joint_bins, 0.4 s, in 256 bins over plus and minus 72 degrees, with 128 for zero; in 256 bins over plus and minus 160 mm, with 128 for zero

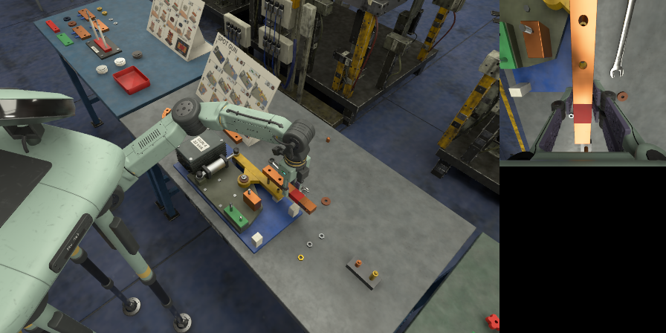R joints 33 110 85 70 -108 -100 17, 427 -561 132, 0 -1 -100, 84 -55 0, 30. Torso joints 613. Base. Camera -184 -598 1005, 60 17 -79, 28 -96 0

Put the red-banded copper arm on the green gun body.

129 127 129 127 129 127 128 38 128 128 128 128
